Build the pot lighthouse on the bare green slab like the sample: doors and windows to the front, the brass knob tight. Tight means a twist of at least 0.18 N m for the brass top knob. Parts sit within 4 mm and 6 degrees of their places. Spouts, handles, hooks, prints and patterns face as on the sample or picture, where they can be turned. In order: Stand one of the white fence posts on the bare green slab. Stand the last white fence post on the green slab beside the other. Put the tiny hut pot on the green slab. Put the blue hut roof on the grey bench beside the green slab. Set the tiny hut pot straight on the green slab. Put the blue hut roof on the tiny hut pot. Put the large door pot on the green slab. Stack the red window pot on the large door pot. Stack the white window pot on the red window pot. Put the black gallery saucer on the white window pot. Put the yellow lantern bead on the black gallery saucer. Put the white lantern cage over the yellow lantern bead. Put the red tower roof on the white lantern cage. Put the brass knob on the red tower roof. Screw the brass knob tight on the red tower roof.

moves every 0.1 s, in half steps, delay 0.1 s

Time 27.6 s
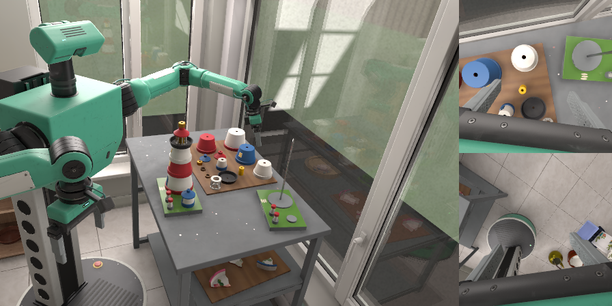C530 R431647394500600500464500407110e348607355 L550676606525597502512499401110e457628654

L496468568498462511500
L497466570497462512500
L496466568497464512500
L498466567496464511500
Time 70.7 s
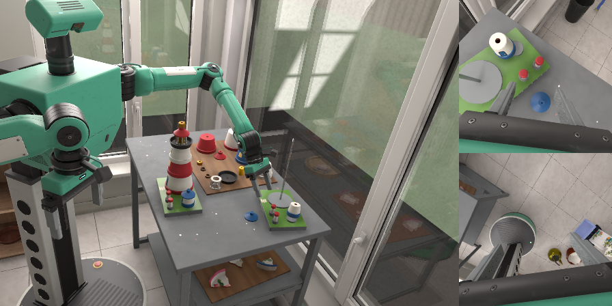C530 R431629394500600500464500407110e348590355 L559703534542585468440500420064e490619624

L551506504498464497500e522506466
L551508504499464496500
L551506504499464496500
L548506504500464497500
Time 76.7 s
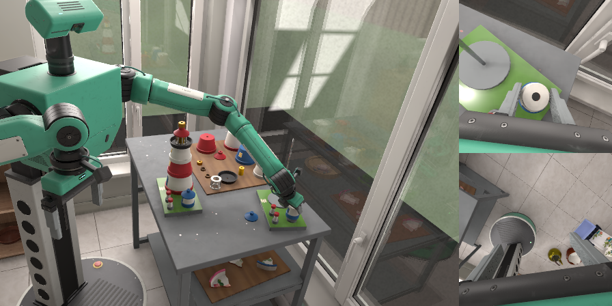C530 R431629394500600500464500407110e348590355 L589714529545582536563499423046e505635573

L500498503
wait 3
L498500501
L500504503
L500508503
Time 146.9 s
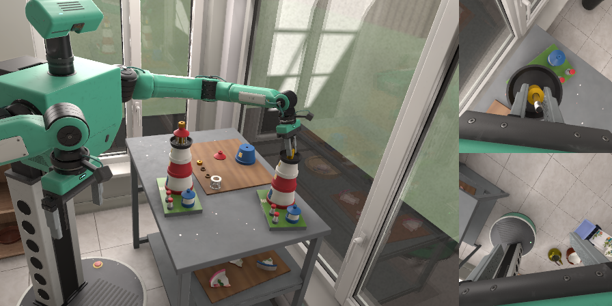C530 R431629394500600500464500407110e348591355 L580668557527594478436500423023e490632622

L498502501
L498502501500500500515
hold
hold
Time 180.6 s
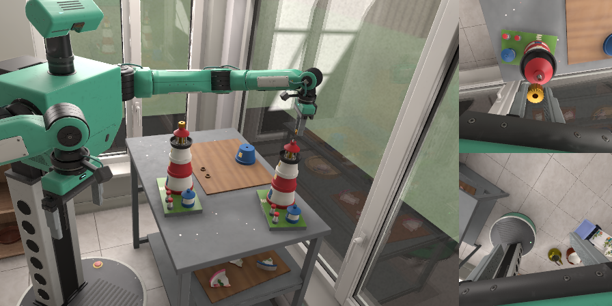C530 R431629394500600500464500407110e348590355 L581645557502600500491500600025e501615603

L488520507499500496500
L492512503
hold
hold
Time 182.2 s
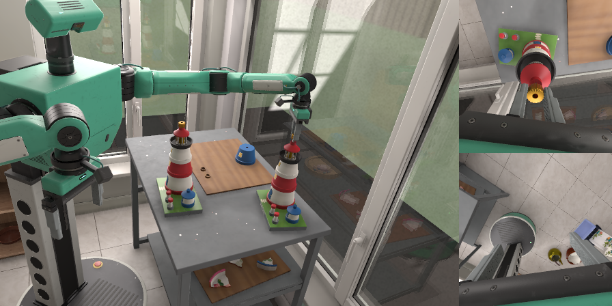C530 R431629394500600500464500407110e348590355 L579649558504600500491501600025e500617606

hold
L502484499
L505470496
L510466493
L509472496
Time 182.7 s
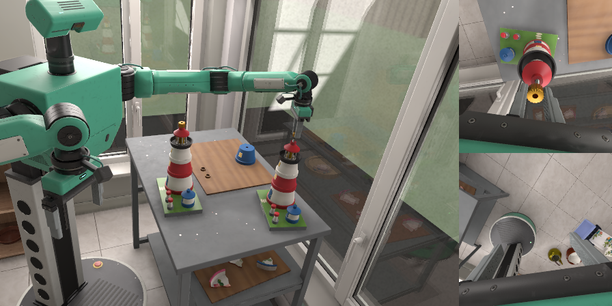C530 R431629394500600500464500407110e348590355 L581645557504600500491501600025e501615603

L505484496
hold
hold
hold
hold
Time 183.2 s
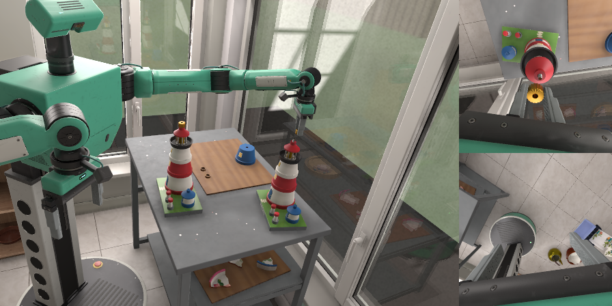C530 R431629394500600500464500407110e348590355 L582643556504600500491500600025e501614601

hold
L498498504
hold
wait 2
L491510504
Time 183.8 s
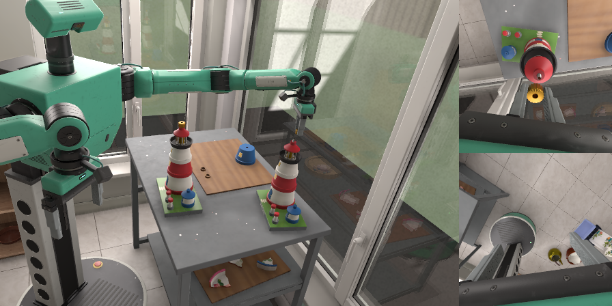C530 R431629394500600500464500407110e348590355 L582644557504600500491500600025e501614602

L485520506
L485524506
L489520506
L492512503
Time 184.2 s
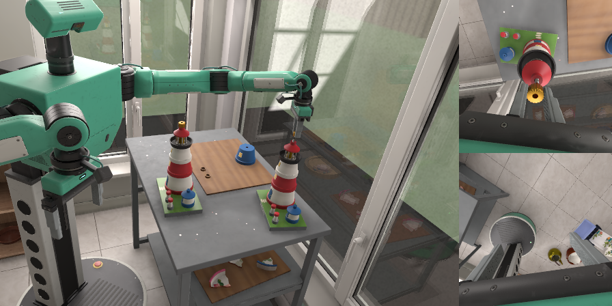C530 R431629394500600500464500407110e348590355 L580648558504600500491500600025e500617605

hold
L497498500
hold
hold
L498502501
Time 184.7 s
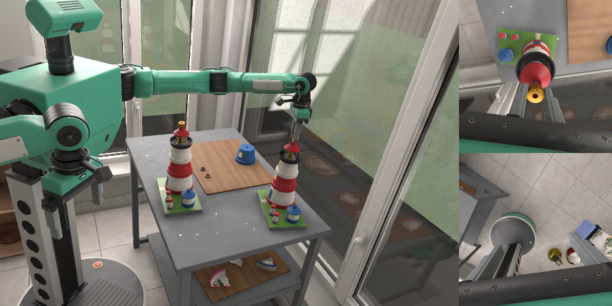C530 R431629394500600500464500407110e348590355 L580649558504600500491500600025e500617606

L498508501
L496510501
L496514501
L497520502
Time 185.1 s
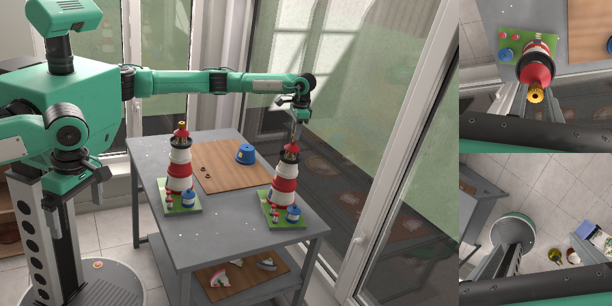C530 R431629394500600500464500407110e348590355 L580649558505600500491501600025e500617606

L498498501500500500500
hold
hold
hold
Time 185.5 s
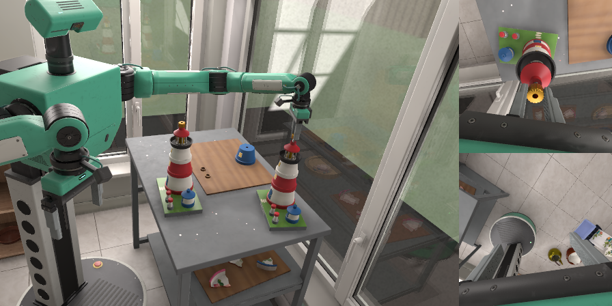C530 R432629394500600500464500407110e348590355 L580649558505600500491501600025e500617606

hold
hold
L496496501
L496494501
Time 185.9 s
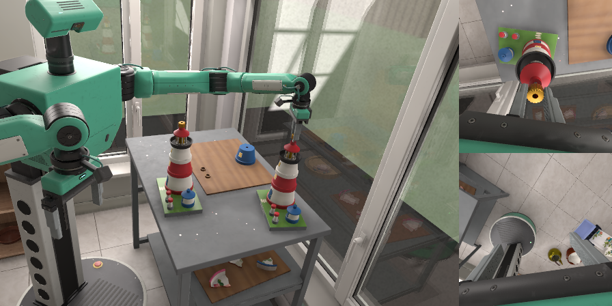C530 R431629394500600500464500407110e348590355 L579649558505600500491501600025e499617606

L493492500
L491494502
L493496500
hold
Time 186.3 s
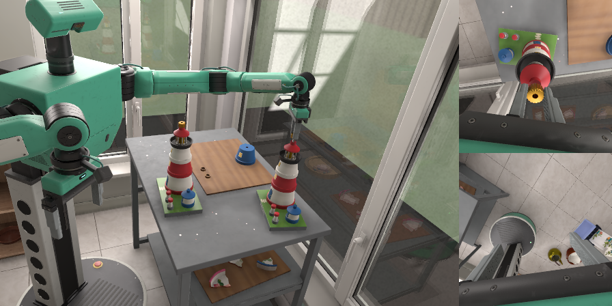C530 R431629394500600500464500407110e348590355 L579649558505600500491501600025e499617607

L497498500501500502500
hold
hold
hold
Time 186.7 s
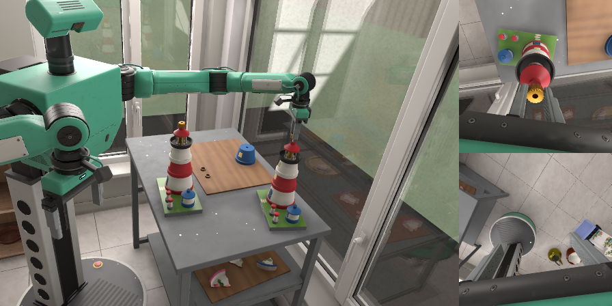C530 R431629394500600500464500407110e348590355 L578649558504600500491500600025e499617606

L498498501
L498500501
L498504501
L498508501
L498510501
L496510501
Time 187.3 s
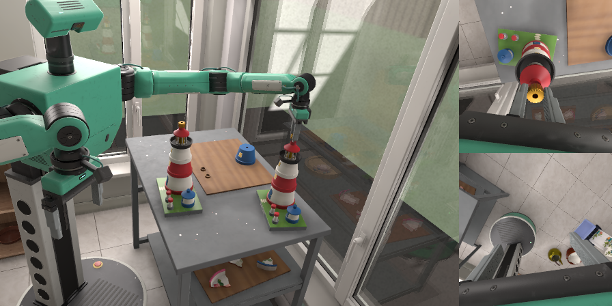C530 R431629394500600500464500407110e348590355 L579650558504600500491500600025e499618606

L496508501
L498506501
hold
hold
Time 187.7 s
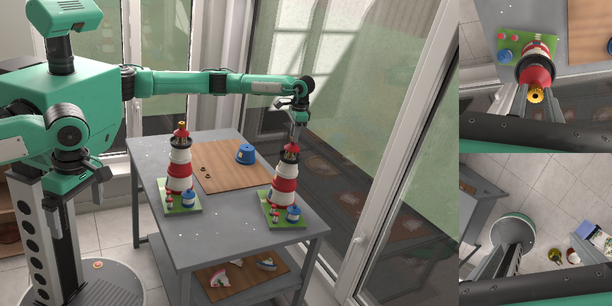C530 R431629394500600500464500407110e348590355 L579652558504600500491500600025e499618607

hold
L498498501
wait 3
L498498501500500500511
hold
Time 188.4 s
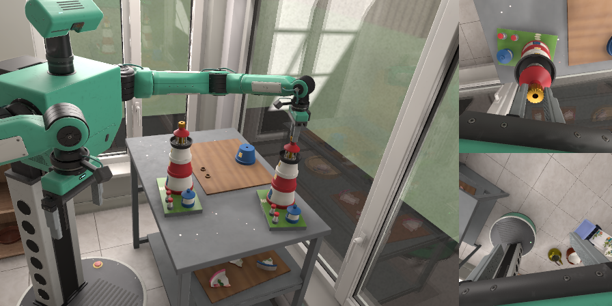C530 R431629394500600500464500407110e348590355 L579652558504600501491500600030e499618606

hold
hold
hold
L497500502500500503500
L497500502499498508500
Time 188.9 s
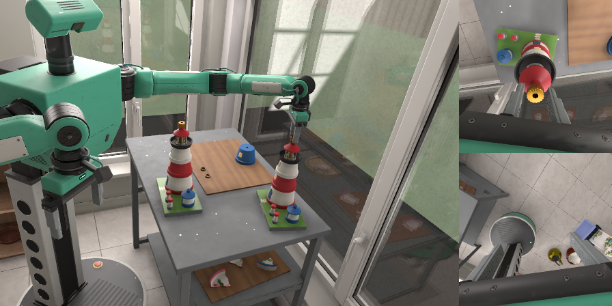C530 R431629394500600500464500407110e348590355 L579652558504600500491500600036e499618606

L498500501499482508500
L499498498500458503500
L498498501500428500500
L497498502500404500500
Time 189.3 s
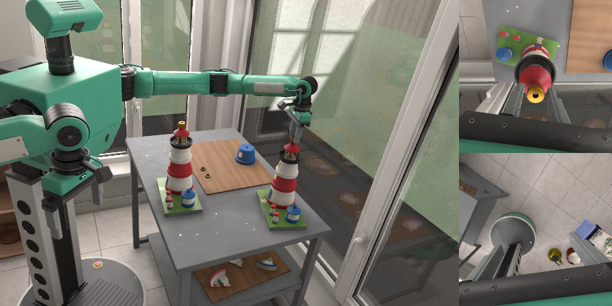C530 R431629394500600500464500407110e348590355 L579652558500600500462500592036e500618604

L497498502500390500500
L497498500500388500500
L497498500500388500500
L498498501500386500500
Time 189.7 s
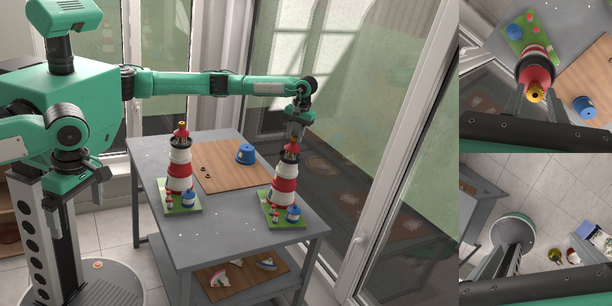C530 R431629394500600500464500407110e348590355 L579652558500600500407500536036e500619604

L498498501500386500500
L497500500500388500500
L497500500500388500500
L498498501500388500500
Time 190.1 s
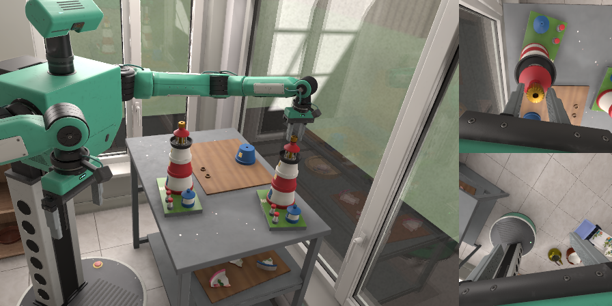C530 R431629394500600500464500407110e348590355 L579652558500600499411499455036e500621604

L497496502500388500500
L496498501500388500500
L497498500500386500500
L498498501500386500500
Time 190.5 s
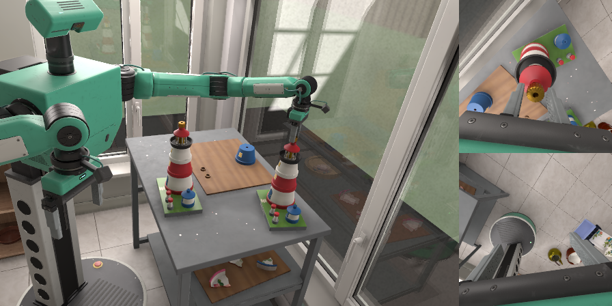C530 R431629394500600500464500407110e348590355 L579652558500600499473499404036e500622603

L498498501500388500500
L498498501500388500500
L498498501501388502500
L497498502501386502500e505514484
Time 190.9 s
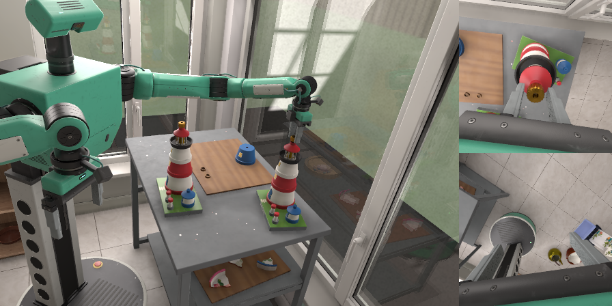C530 R431629394500600500464500407110e348590355 L579652558501600499553499415036e500623603

L497498500500388500500
L496500501502388499500e502498496
L497498502500388500500
L497496502500386500500
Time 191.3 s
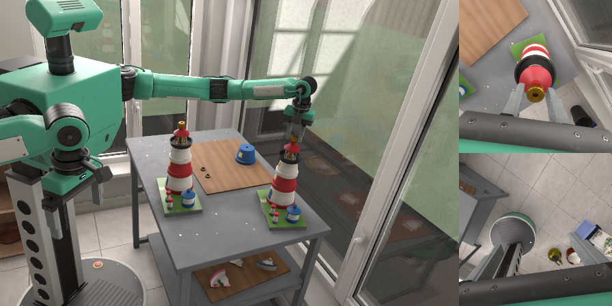C530 R431629394500600500464500407110e348590355 L579652558501600500598499482036e500624602

L498498501500386500500
L498500501500388500500
L498500501500406500500
L497498500500432500486
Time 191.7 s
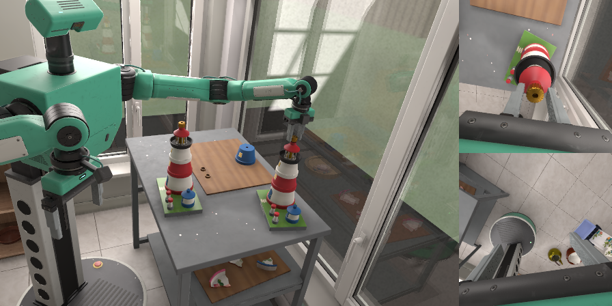C530 R431629394500600500464500407110e348590355 L579652558500600500583499556036e501626601

L496496501500478500500
L497498502500526500500
L497498502500570500500
L497498502500598500496
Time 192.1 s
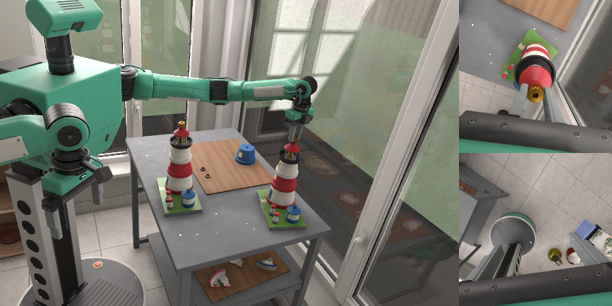C530 R431629394500600500464500407110e348590355 L579652558501600500588499547026e501626601

L497498502500610500500
L497498502500612500500
L497498502500612500500
L497498502500614500500
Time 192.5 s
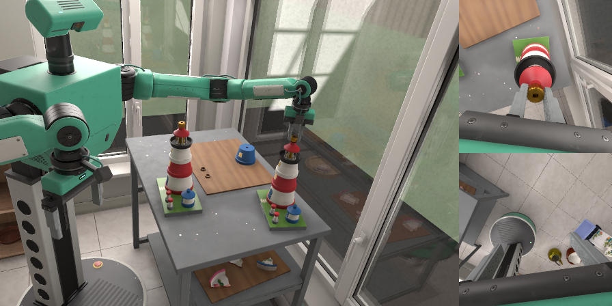C530 R431629394500600500464500407110e348590355 L579652558501600500595499468026e500624603

L498498501500614500500
L497498502500612500500
L497498502500612500500
L497498502500614500500
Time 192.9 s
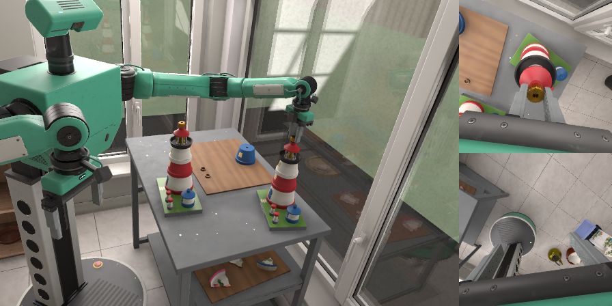C530 R431629394500600500464500407110e348590355 L579652558501600500540499408026e500622603

L496498501500614500500
L496496501500612500500
L496496501500612500500
L497496502500612500500
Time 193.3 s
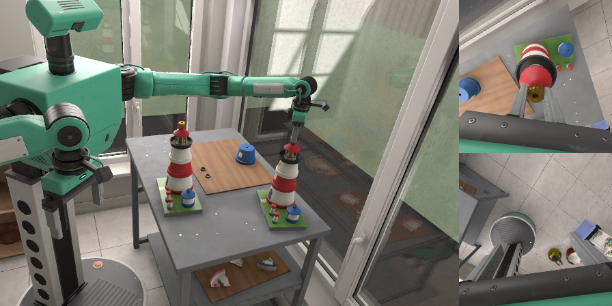C530 R431629394500600500464500407110e348590355 L579652558501600499459500409026e500620604

L497496502500614500500
L497496502500614500500
L497496502500612500500
L497496502500612500500
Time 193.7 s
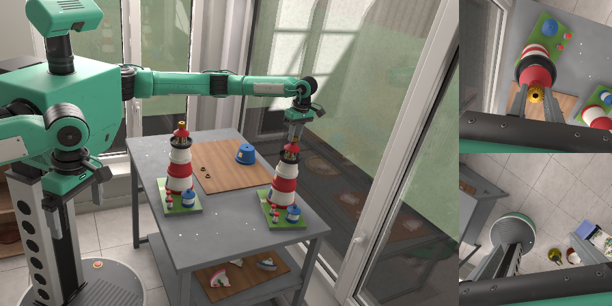C530 R431629394500600500464500407110e348590355 L579652558500600500405500469026e500619604

L497496502500614500500
L497496502500614500500
L497496502500612500500
L497496502500612500500
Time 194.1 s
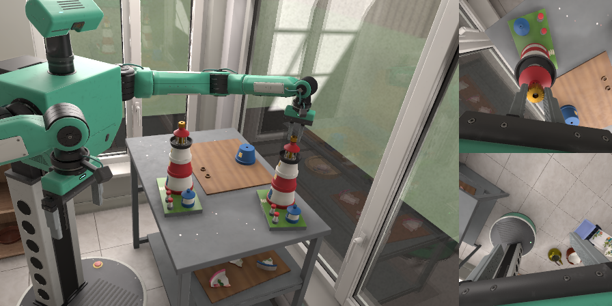C530 R431629394500600500464500407110e348590355 L579652558500600500413500550026e500618605

L497496502500612500500
L497496502500614500500
L497496502500614500500
L497496502500612500500
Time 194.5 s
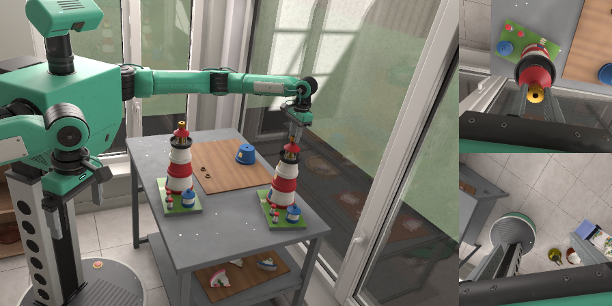C530 R431629394500600500464500407110e348590355 L579652558500600500478500598026e500617605

L497496502500594500500
L497496502500570500500
L497496502500540500500
L497496502500516500500
